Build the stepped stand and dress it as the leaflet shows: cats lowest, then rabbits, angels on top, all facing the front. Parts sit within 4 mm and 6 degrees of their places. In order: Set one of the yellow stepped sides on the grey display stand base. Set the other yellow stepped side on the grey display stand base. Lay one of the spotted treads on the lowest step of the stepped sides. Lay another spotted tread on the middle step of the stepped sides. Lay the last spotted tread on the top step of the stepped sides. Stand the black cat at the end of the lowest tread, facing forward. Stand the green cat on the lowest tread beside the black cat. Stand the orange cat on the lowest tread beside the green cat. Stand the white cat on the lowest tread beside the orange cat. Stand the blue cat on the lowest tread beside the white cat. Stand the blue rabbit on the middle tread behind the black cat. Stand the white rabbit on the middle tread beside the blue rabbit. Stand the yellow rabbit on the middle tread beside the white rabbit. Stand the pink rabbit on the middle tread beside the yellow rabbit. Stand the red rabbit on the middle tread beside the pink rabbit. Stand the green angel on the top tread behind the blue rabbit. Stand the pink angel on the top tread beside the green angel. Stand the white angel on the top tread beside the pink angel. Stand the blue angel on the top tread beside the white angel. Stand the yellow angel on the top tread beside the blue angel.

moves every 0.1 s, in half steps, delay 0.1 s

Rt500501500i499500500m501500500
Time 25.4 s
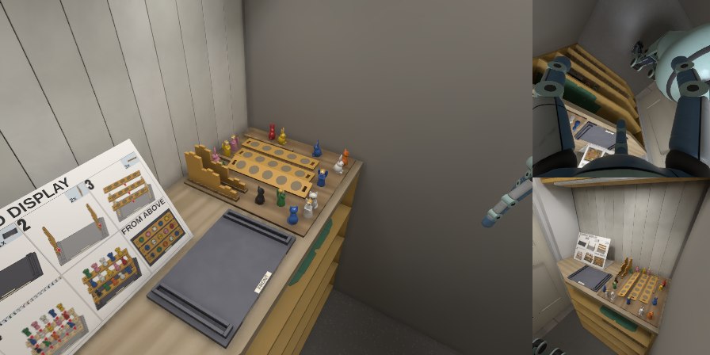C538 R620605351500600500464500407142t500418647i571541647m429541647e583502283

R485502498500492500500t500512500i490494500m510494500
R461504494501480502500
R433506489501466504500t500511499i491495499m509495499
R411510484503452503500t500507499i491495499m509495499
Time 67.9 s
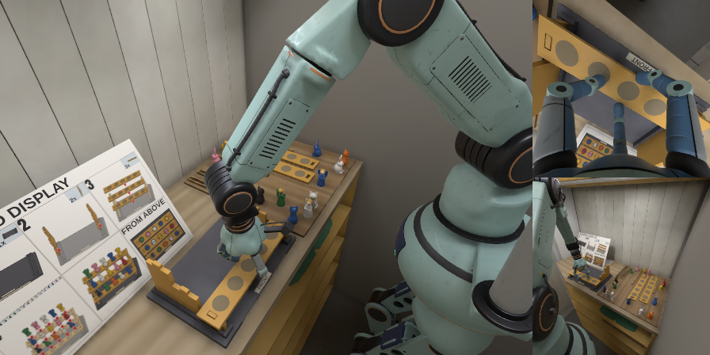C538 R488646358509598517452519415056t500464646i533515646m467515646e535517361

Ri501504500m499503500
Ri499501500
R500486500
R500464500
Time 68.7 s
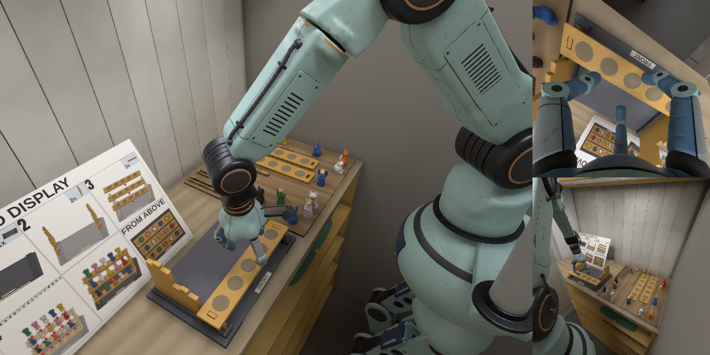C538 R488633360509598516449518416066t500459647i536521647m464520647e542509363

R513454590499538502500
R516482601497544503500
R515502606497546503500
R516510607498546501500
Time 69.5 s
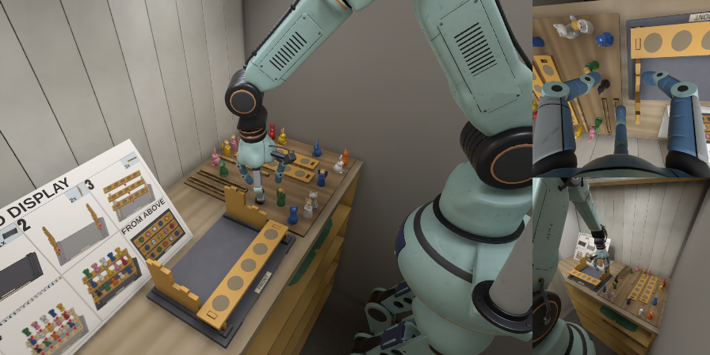C538 R496626404513599504407514465066t500459647i536521647m464520647e550505387

R516516607499546498500
R518514607501548498500
R517514605501546498500
R516516607501546496500
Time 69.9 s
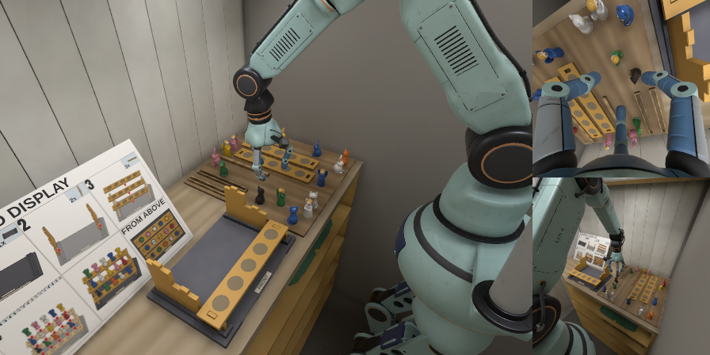C538 R499629424514599499401514494066t500459647i536521647m464520647e549509397

R516516607501546496500
R516516609501546496500
R515520606501544496500
R516528599500542494500
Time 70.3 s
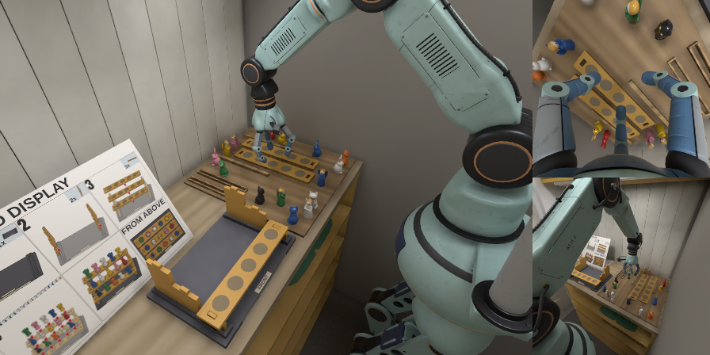C538 R503632450516598492407518533066t500459647i535521647m464520647e548520414

R512538576501532496500
R506546540501518498500
R502536514
hold
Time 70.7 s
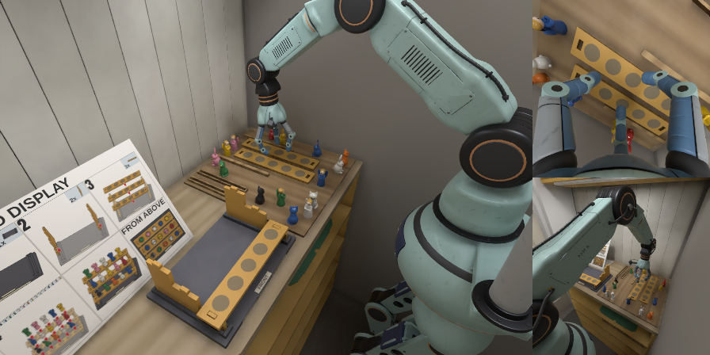C538 R506640464517598488416521550066t500459647i535521647m464520647e547528422

R500502500
hold
hold
R500510500
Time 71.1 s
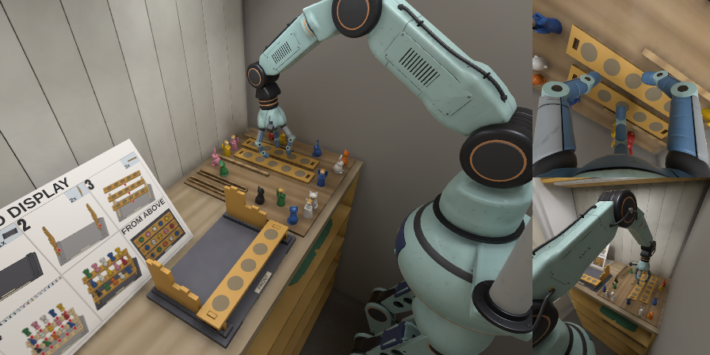C538 R506642464518598489416521551066t500459647i535521647m464520647e547529422

R500524500502500501500
R500540500
R499548498
R499546498
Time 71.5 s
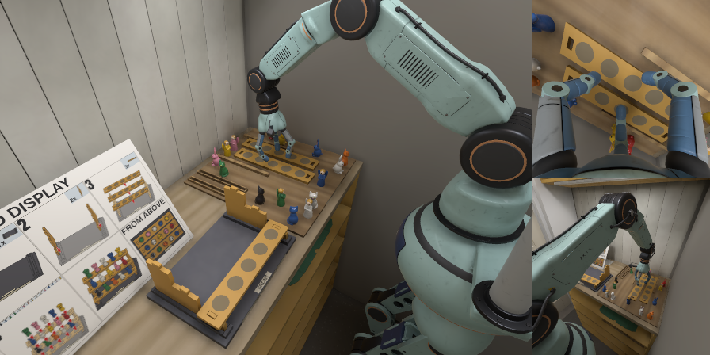C538 R506647464517598490416520551066t500459647i535521647m464520647e546531423

R498532501t500502500i499499500m501500500
R500520500t500512500i489494500m511494500
R500510500t500512500
Rt500513500i489494500m511494500
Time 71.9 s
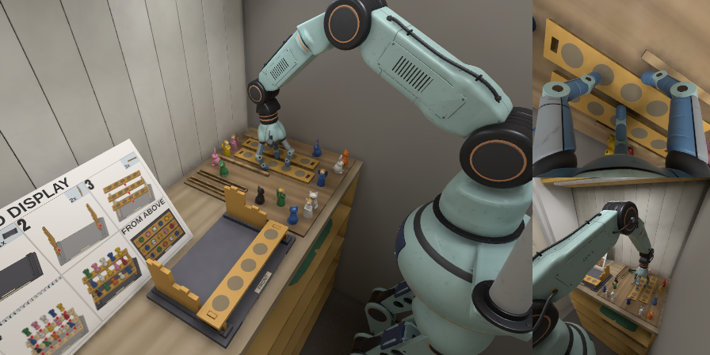C538 R506654464517598490416520551056t500465647i531518647m468518647e544536425

Rt500506500i489494500
Rt500506500i498500499m502501499
Rt500502499i494498498m506499498
Rt500505498i490496496m511496496
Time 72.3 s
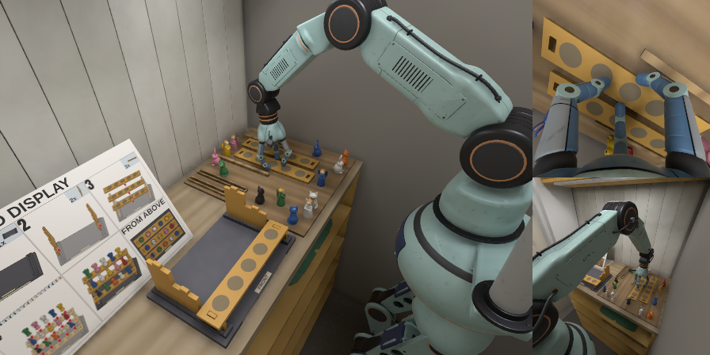C538 R505654464517598490416519551046t500475647i529516648m468516648e544536425

Rt500507497i485492495m516493495
Rt500509496i482491493m519491494
Rm519493494
hold
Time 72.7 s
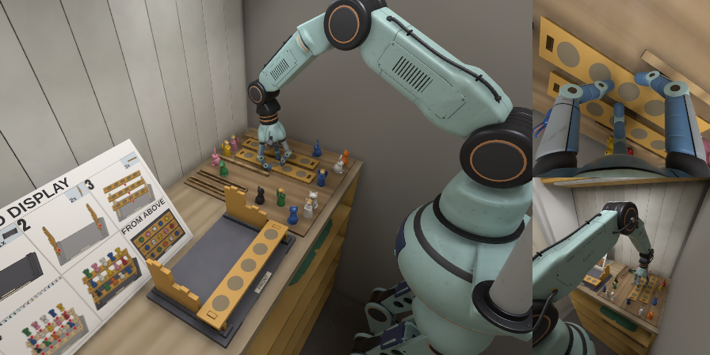C538 R506655464517598490416520551039t500483643i530511647m469512647e544536425

Rt500501500
hold
Rt500499500
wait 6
R500476500
R500448500
